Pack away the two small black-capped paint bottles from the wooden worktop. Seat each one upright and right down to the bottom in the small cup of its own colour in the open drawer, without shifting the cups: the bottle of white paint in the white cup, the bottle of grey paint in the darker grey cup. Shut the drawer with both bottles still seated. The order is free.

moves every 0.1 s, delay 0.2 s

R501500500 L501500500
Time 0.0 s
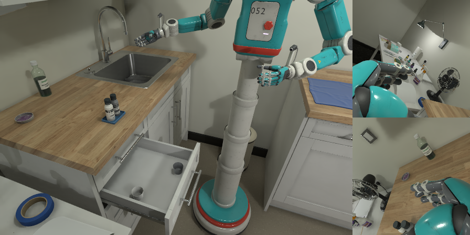C535 R462560489462506408413532538063t510492581i514569582m503570583r492570580l481569568e543544519 L563563408403500526526499597064t510508581i514431582m503430583r492430580l481431568e645553444

hold
Rr500493501l500499501
Ri501500500m501500500r500472496l501484505
Ri502500500r501461481l504464497
Rm501500500r502467465l505460479
Rm501500500r501484468l503475470
Rr501497482l501492476
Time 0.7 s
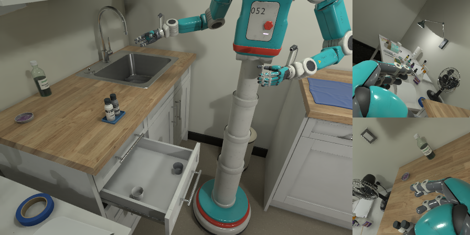C535 R462560489462506408413532538063t510492581i515569582m503570583r492542575l483550572e543544519 L563564408403500526526499597064t510508581i514431582m503430583r492430580l481431568e645553444

Rl500501490
Rl500500497
R500499499l501500499
R500500494501497500500l500500498
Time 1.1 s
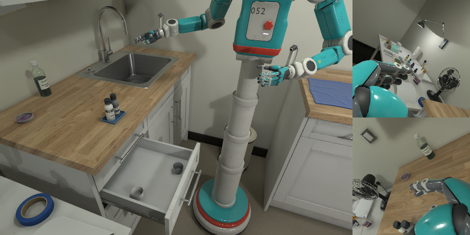C535 R462560489462506408413532538063t510492581i516569582m504570583r494527544l486526541e543544519 L563564408403500526526499597064t510508581i514431582m503430583r492430580l481431568e645553444

R500501486503494499500e494502498
R499503478505491498500l500500499e490504496
R498504472507488497500e486505495
R498506468509487496500e483506494
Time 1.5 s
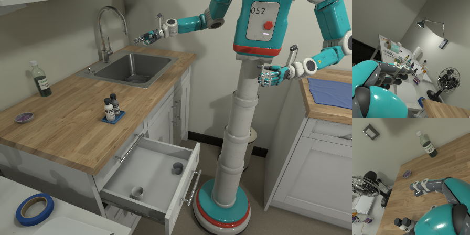C535 R462560486466508406412532535063t510492581i516569582m504570583r494527544l486526540e542544518 L563563408403500526526499597064t510508581i514431582m503430583r492430580l481431568e645553444

R497507467513488496500e480505492
R494506469516490496500e478505490
R490505473518493497500e476504489
R486503478520498499500e475502489
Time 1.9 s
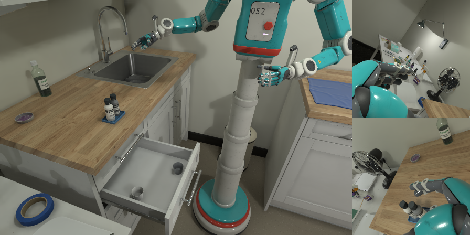C535 R461563473484522404408533523063t510492581i516569582m504570583r494527544l486525540e535546516 L563564408403500526526499597064t510508581i514431582m503430583r492430580l481431568e645553443

R482498485521503502500e476501489
R479492491519508504500e477500488
R477486496517512507500e479498489
R477481499514514509500e481497490
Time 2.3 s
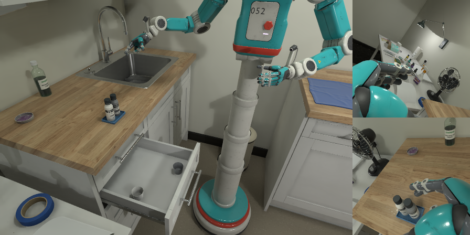C535 R455565463488549414408528528063t510492581i516569582m504570583r494527544l486525540e525547511 L563564407403500526526499597064t510508581i514431582m503430583r492430580l481431568e645553444

R480479502510514510500e484497491
R484479503507512510500e488498492
R489482503505509509500e492498494
R494488502502506506500e495499496
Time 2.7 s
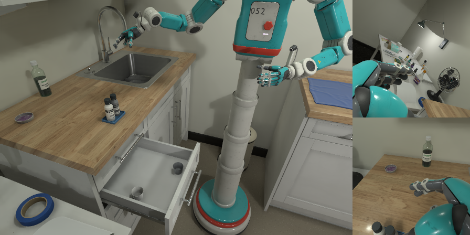C535 R444559463467563429413510549063t510492581i516569582m504570583r494527544l486525540e516546507 L563564407403500526526499597064t510508581i514431582m503430583r492430580l481431568e645553443

hold
R501498501
hold
hold
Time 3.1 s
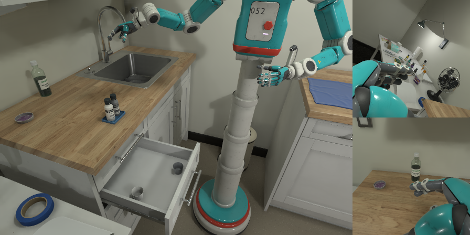C535 R440554464455562436418500557063t510492581i516569582m504570583r494527544l486525540e514546505 L563564407403500526526499597064t510508581i514431582m503430583r492430580l481431568e645553444

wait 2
R502499501
R503498502
hold
R503499501
hold
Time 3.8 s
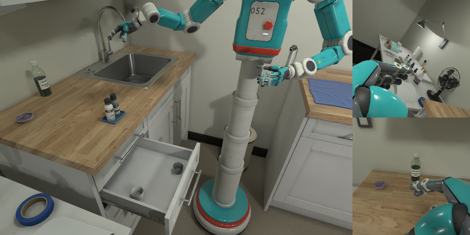C535 R441553464455562436418500557063t510492581i516569582m504570583r494527544l486525540e514546505 L563564407403500526526499597064t510508581i514431582m503430583r492430580l481431568e645553444

hold
L502499496
L503499490
L504499482
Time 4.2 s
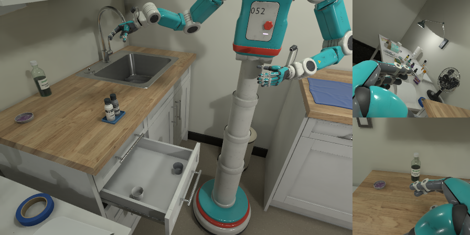C535 R441554464455562436418500557063t510492581i516569582m504570583r494527544l486525540e514546505 L563564407403500526526499597064t510508581i514431582m503430583r492430580l481431568e645553444

L506500474
L507500468
L507500466
L507499467
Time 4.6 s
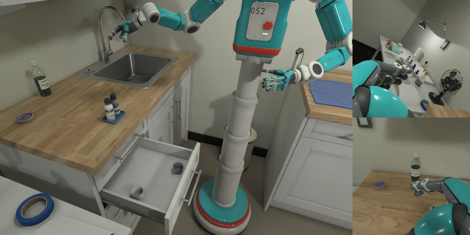C535 R441554464455562436418500557063t510492581i516569582m504570583r494527544l486525540e514546505 L565564398403500526526499597064t510508581i514431582m503430583r492430580l481431568e644552438

L506499471
L505499479
L503499487
L502499494
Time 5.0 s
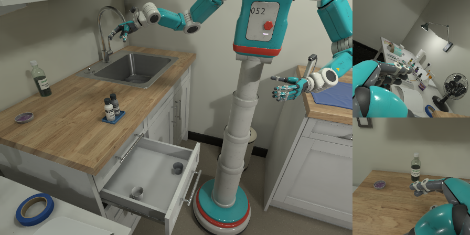C535 R441554464455562436418500557063t510492581i516569582m504570583r494527544l486525540e514546506 L566564384403500526526499597064t510508581i514431582m503430583r492430580l481431568e642550428

hold
hold
R501499501
hold
L502500502
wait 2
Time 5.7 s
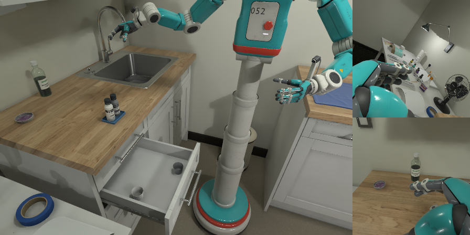C535 R441554464455562436418500557063t510492581i516569582m504570583r494527544l486525540e514546506 L567563382403500526526499597064t510508581i514431582m503430583r492430580l481431568e641549426

L502499501
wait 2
R502500501 L501501501
R502504501e502512493 L501505501e500504499
R501510501e503522488 L501510501e501509497
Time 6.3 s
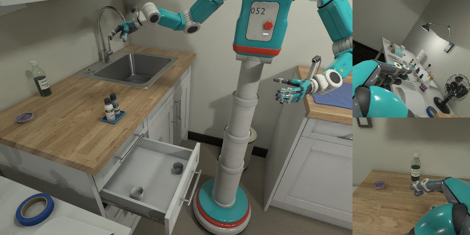C535 R441554464455562436418500557063t510492581i516569582m504570583r494527544l486525540e514546506 L567563382403500526526499597064t510508581i514431582m503430583r492430580l481431568e641549426

R501515501e503527487 L502515500e502514496
R501520500e503530487 L502520500e501517497
R502524500e504531487 L501525501e500520497
R502526501e505531488 L501527501e499521497
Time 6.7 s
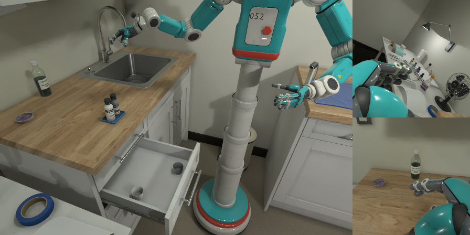C535 R441559464455562436418500557063t510492581i516569582m504570583r494527544l486525540e516553502 L567569382403500526526499597064t510508581i514431582m503430583r492430580l481431568e642553425

R501524502e503528490 L501524501e500521498
R501521501e501525492 L501520501e501520498
R501520501e501524493 L501520501e501519498
R501520501e501524493 L502521501e500519498
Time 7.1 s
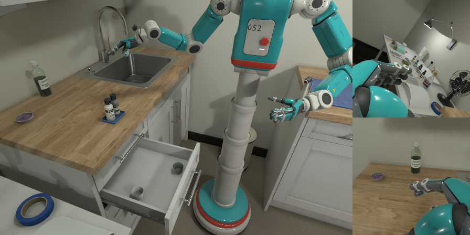C535 R441570464455562436418500557063t510492581i516569582m504570583r494527544l486525540e517566497 L567580382403500526526499597064t510508581i514431582m503430583r492430580l481431568e642561424

R501519501e500523493 L502520501e501519498
R502520500e500524494 L501520501e500519498
R502519500e500523494 L501519501e501520498
R501520501e500523494 L501520501e500520498
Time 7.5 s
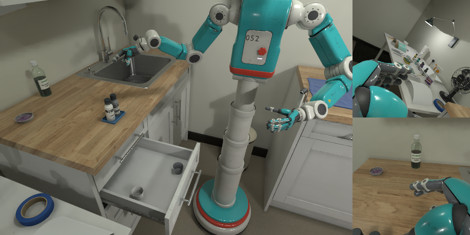C535 R441579464455562436418500557063t510492581i516569582m504570583r494527544l486525540e518577494 L567589382403500526526499597064t510508581i514431582m503430583r492430580l481431568e642570424

R501520502e500523493 L501521501e500520498
R501520501e500523493 L501521501e500520497
R501520500e500523494 L501520501e501519497
R501520501e500523493 L501520501e500520498
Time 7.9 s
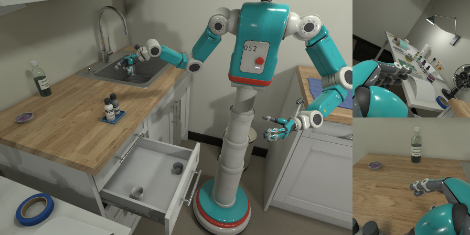C535 R441588464455562436418500557063t510492581i516569582m504570583r494527544l486525540e518587492 L567598382403500526526499597064t510508581i514431582m503430583r492430580l481431568e642578423

R501520501e500523493 L501520501e500520498
R501520501e500523493 L501520501e500520497
R501520501e500523492 L501520501e501519497
R501519501e500523491 L501518501e501519497
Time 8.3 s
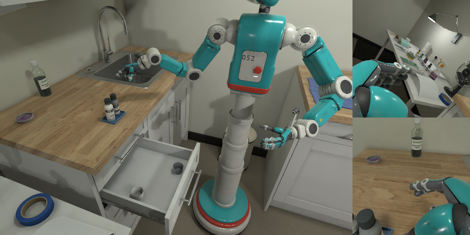C535 R441597464455562436418500557063t510492581i516569582m504570583r494527544l486525540e519597489 L567607382403500526526499597064t510508581i514431582m503430583r492430580l481431568e642587422

R501515501e498522491 L501515501e502517497
R501510501e498518492 L501510501e502513497
Re499510492 L501505501e501506497
L501501501
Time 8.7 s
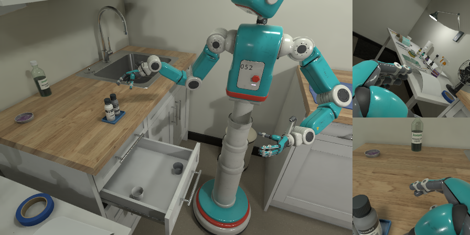C535 R441604464455562436418500557063t510492581i516569582m504570583r494527544l486525540e519606486 L567614382403500526526499597064t510508581i514431582m503430583r492430580l481431568e643595421

hold
hold
hold
R496507494t500507501i500493501m500495500
R491513487
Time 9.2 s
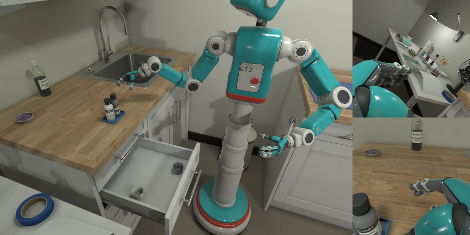C535 R441605464455562436418500557063t510492581i516569582m504570583r494527544l486525540e518609484 L567615382403500526526499597064t510508581i514431582m503430583r492430580l481431568e644596421

R487518482500501500500t500506500i500494500m500495500
R485521480t500504500i500496500m500495500
R487519482t500503500m500495500
R490514486t500506500i500498500m500497500
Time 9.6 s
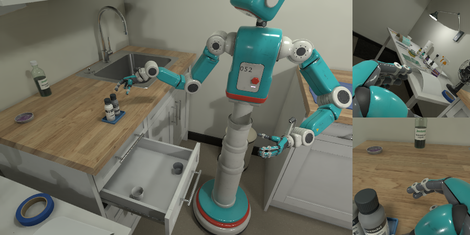C535 R437610459455562436418500558055t510499582i516562583m504565583r494527544l486525540e517609480 L567615382403500526526499597064t510508581i514431582m503430583r492430580l481431568e644596421

R493510490t500501500i500501500m500499500
R495508492i500500499m500499500
R497504496
hold
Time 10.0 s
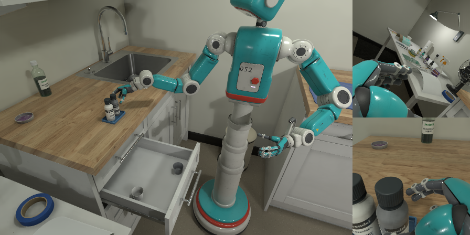C535 R432617452455562436418500558047t510504582i516560583m504561583r494527544l486525540e514608475 L567615382403500526526499597064t510508581i514431582m503430583r492430580l481431568e644596421

hold
Ri500500501
hold
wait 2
R500500501
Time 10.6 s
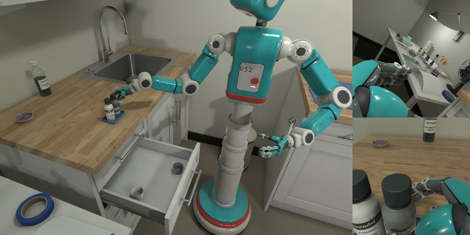C535 R431618451455562436418500558048t510502582i516560583m504560583r494527544l486525540e513607474 L567615382403500526526499597064t510508581i514431582m503430583r492430580l481431568e644596421

hold
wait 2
Rt500505500i500496500m500495500
hold
Rm500495500
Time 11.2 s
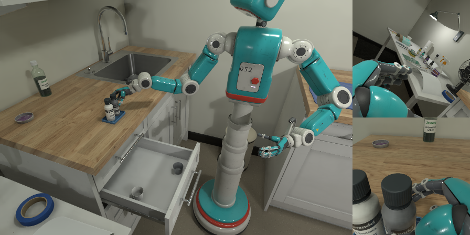C535 R431618451455562436418500558048t510502582i516560583m504560583r494527544l486525540e513607474 L567615382403500526526499597064t510508581i514431582m503430583r492430580l481431568e644596421

Rt500504500i500497500m500495500
Rt500504500i500496500m500495500
Rt500504500i500496500m500495500
Rt500504500i500495500m500495500
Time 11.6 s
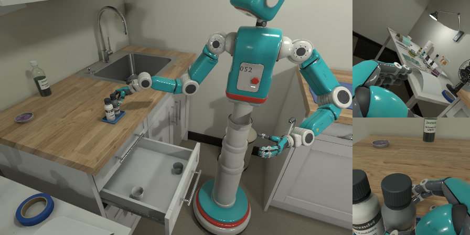C535 R431618451455562436418500558036t510508582i516555583m504553583r494527544l486525540e513607474 L567615382403500526526499597064t510508581i514431582m503430583r492430580l481431568e644596421

Rt500499500i500495500m500495500
Ri500494500m500500499
Ri500494500
Rt500502500i500498500m500498500
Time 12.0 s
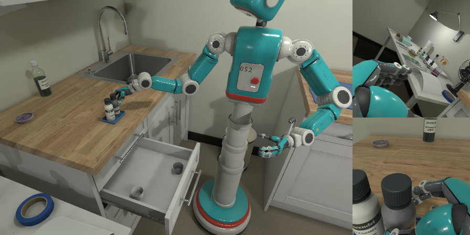C535 R431618451455562436418500558031t510508582i516549583m504549583r494527544l486525540e513607474 L567615382403500526526499597064t510508581i514431582m503430583r492430580l481431568e644596421

Rt500509499i499497499m500495499r500500499l500500499
Rt501512499i499496499m500494499r500500498l501500498
Ri499494499m500495499
Rm500495499r500500498l501500498
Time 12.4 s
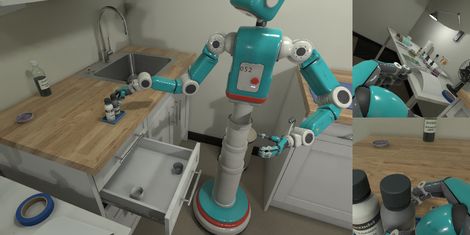C535 R431618451455562436418500558030t510508582i516548583m504548582r494527543l486525539e513607474 L567615382403500526526499597064t510508581i514431582m503430583r492430580l481431568e644596421

Rr500500498
Rl500500498
hold
Rr500500498
R502493501
R503483502
R510477502500498501500
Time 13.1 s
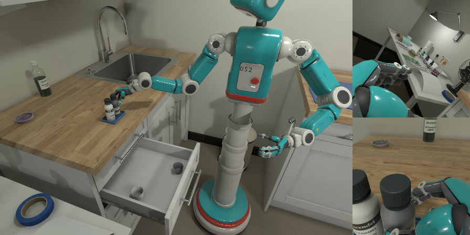C535 R431618451455563436418500558029t510508582i516547583m504547583r494527539l486525536e513607474 L567615382403500526526499597064t510508581i514431582m503430583r492430580l481431568e644596421

R523478502500493501500
R536483502500489500500
R545488502500486500500
R550496501500484500500
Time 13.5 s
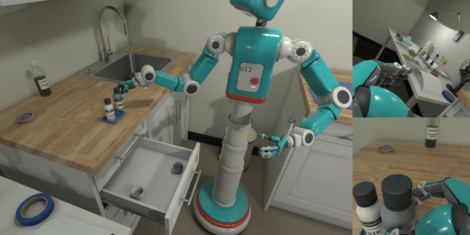C535 R437609452459562434415500553029t510508582i516547583m504547583r494527539l486525535e515608476 L567615382403500526526499597064t510508581i514431582m503430583r492430580l481431568e644596421

R551505500500483500500e535507526
R549515499500483500500
R546523499500484500500
R543528499499484500500e536493531
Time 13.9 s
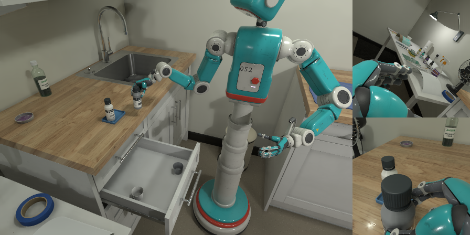C535 R458610451475563426405499532029t510508582i516547583m504547583r494527539l486525535e528612486 L567615382403500526526499597064t510508581i514431582m503430583r492430580l481431568e644596421

R541531498499484500500e527484541
R539534498500484500500e516477543
R537536498500484500500e505475539
R536536498500484499500e498477530
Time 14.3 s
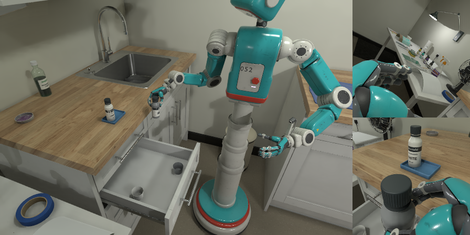C535 R477622450492563422400499509029t510508582i516547583m504547583r494527539l486525535e543609499 L567615382403500526526499597064t510508581i514431582m503430583r492430580l481431568e644596421

R534535498500485499500e492482522
R529530498500487500500e488487515
R522522499500490500500
R514513500500494500500
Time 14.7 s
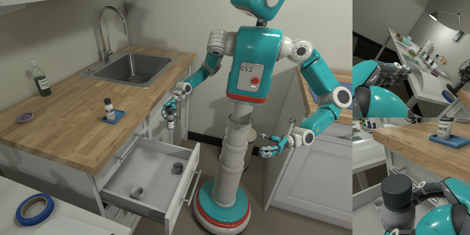C535 R492637448510563423401499487029t510508582i516547583m504547583r494527539l486525535e543600512 L567615382403500526526499597064t510508581i514431582m503430583r492430580l481431568e644596421

R506505501
hold
hold
hold
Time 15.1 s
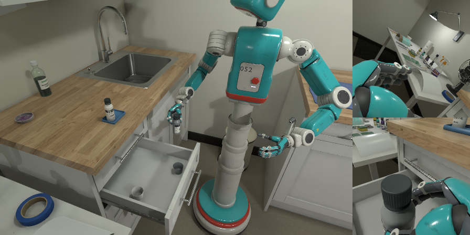C535 R497642448516563424402499479029t510508582i516547583m504547583r494527539l486525535e540597515 L567615382403500526526499597064t510508581i514431582m503430583r492430580l481431568e644596421

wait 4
R500501500 L500501501
R500507501e499507499 L500506501e500505498
R500514501e499513500 L500514501e501512497
R500520501e498519500 L501520501e500518497
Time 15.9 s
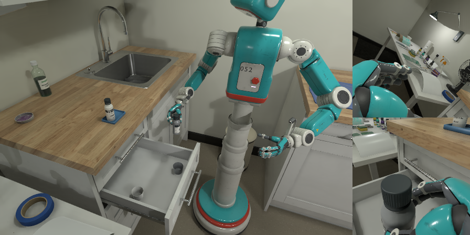C535 R497642448516563424402499479029t510508582i516547583m504547583r494527539l486525535e539597515 L567615382403500526526499597064t510508581i514431582m503430583r492430580l481431568e644596421

R500525501e496520499 L501525500e499521498
R500525501e496520499 L501525501e499521498
R500521501e498519500 L500522501e500520498
R501519501e499519500 L500520501e500520498
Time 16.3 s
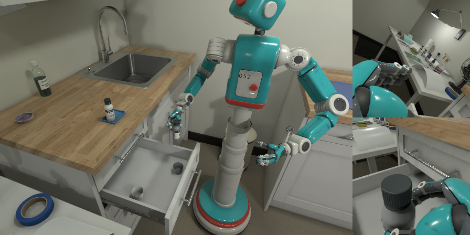C535 R497653448516563424402499479029t510508582i516547583m504547583r494527539l486525535e538606514 L567626382403500526526499597064t510508581i514431582m503430583r492430580l481431568e643605419

R501521501e499519500 L500521501e500520498
R500521501e499520499 L501520501e501520498
R500520501e499520499 L501520501e501520499
R500519501e499519500 L500519501e501520499
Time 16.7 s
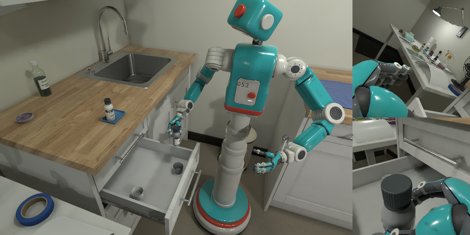C535 R497661448516563424402499479029t510508582i516547583m504547583r494527539l486525535e537613515 L567635382403500526526499597064t510508581i514431582m503430583r492430580l481431568e643612419

R500520501e499519500 L500519501e500520498
R500519501e500519500 L500519501e501519498
R501515501e502518500 L500514501e502518498
R501508501e503512501 L500507501e503511498
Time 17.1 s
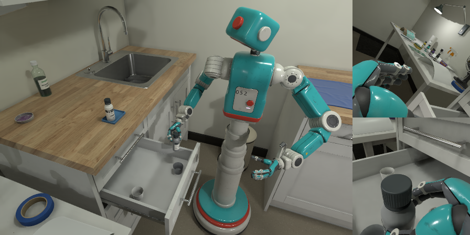C535 R497670448516563424402499479029t510508582i516547583m504547583r494527539l486525535e537621514 L567643382403500526526499597064t510508581i514431582m503430583r492430580l481431568e644621418

hold
R500499500
hold
hold
